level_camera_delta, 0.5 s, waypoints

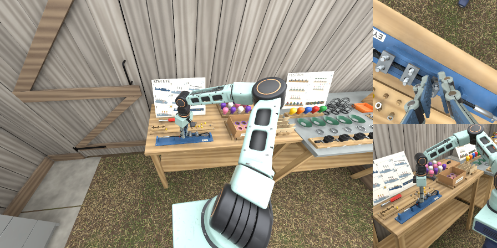R -15 644 514, -1 100 0, -63 0 -77, 14. Base. Camera 725, 0 73 69, 100 0 0

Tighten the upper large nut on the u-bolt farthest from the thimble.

R492500497500623501495
